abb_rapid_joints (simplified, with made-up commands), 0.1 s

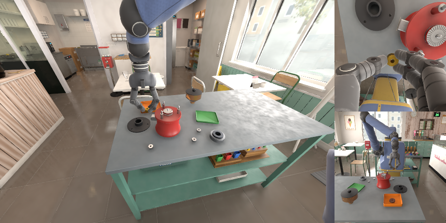R joints 149 12 -127 116 -45 43 -82, 610 33 1042, 0 0 -100, 6 -100 0, 11, tips 0 -16 176, 15 18 178, -15 17 177. Torso joints 501. Camera 142 -13 1335, 82 -10 -57, -12 -99 0
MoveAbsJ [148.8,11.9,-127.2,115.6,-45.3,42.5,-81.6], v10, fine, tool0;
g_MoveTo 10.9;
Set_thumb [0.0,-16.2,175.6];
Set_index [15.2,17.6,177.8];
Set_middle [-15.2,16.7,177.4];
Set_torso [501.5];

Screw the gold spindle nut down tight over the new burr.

MoveAbsJ [151.3,13.5,-132.6,115.2,-43.3,44.1,-104.5], v300, fine, tool0;
g_MoveTo 0.0;
Set_thumb [0.0,-3.4,170.5];
Set_index [15.2,7.0,174.1];
Set_middle [-15.2,7.3,174.0];
